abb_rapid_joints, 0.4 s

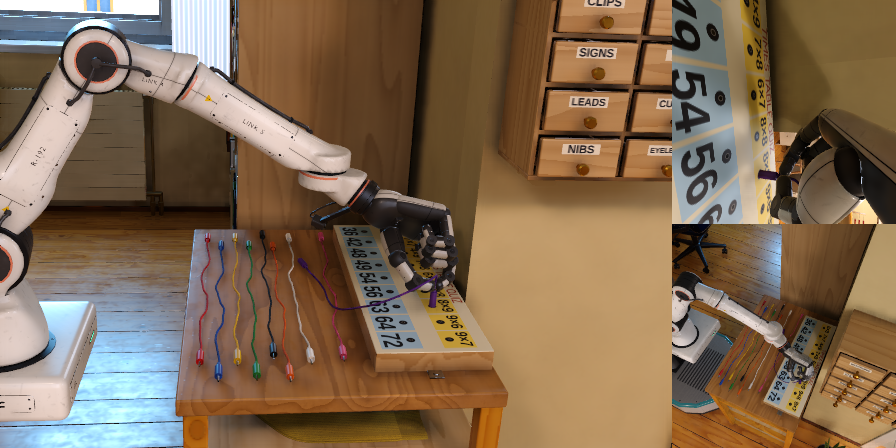R joints -9 24 99 -88 26 31, 796 -10 849, 32 -64 -70, 90 43 2, 0, tips 24 56 154, 27 78 156, 9 62 91, -14 58 81, -31 58 73. Torso joints 332. Base. Camera 454 -1249 1438, 12 93 -35, 99 -11 5
MoveAbsJ [-8.9,23.6,98.7,-88.1,25.9,30.7], vmax, fine, tool0;
g_MoveTo 0.0;
Set_thumb [24.2,56.2,154.0];
Set_index [27.5,78.0,156.4];
Set_middle [8.7,62.4,90.9];
Set_ring [-14.0,58.4,80.9];
Set_little [-30.6,58.3,73.2];
Set_torso [332.1];
Set_base [0.0,0.0,0.0];

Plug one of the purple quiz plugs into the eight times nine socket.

MoveAbsJ [-9.2,24.3,98.2,-86.4,26.6,28.4], vmax, fine, tool0;
Set_thumb [25.2,60.5,152.0];
Set_index [27.2,71.2,154.3];
Set_middle [8.8,62.7,93.6];
Set_ring [-14.5,59.3,82.8];
Set_little [-30.3,58.2,75.7];
